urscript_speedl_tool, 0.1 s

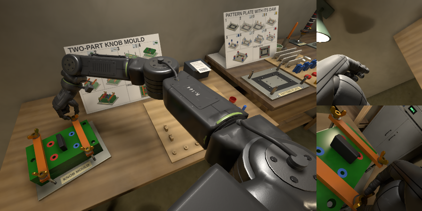R -329 436 369, 1 100 1, -78 2 -63, 8, tips 12 25 104, 13 54 105, 5 37 62, -8 33 55, -18 33 50. L -530 193 39, 0 100 0, 62 0 -78, 81, tips 13 10 103, 18 -89 104, 3 -90 105, -11 -90 102, -24 -88 86. Base. Head -38 46. Camera 537, 0 72 70, 100 0 0

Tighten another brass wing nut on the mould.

speedl(in_tool([0.012, -0.004, 0.001, 0.00, -0.01, 1.84]), a=5) # right
rq_move(221) # right
set_thumb([0.000, 0.000, 0.000]) # right
set_index([0.000, 0.000, 0.000]) # right
set_middle([0.000, 0.010, 0.005]) # right
set_ring([0.000, 0.000, 0.000]) # right
set_little([-0.010, 0.000, 0.005]) # right
speedl(in_tool([0.006, 0.004, -0.003, 0.00, 0.00, 0.00]), a=5) # left
rq_move(0) # left
set_thumb([0.000, 0.000, 0.000]) # left
set_index([0.000, 0.000, 0.000]) # left
set_middle([0.000, 0.000, 0.000]) # left
set_ring([0.000, 0.000, 0.000]) # left
set_little([0.000, 0.000, 0.000]) # left
set_base([0.000, 0.000, 0.00])
set_head([0.00, 0.00])
